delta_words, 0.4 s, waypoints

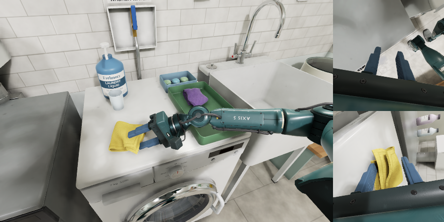R -93 389 332, -91 41 -7, -41 -91 -2, 52. L -430 286 147, 8 99 15, 88 0 -48, 32. Base. Head -20 39. Camera 1280, 0 63 78, 100 0 0

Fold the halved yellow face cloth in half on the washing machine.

R left 2 up 19 near 3 cw 4 L right 0 B500500500
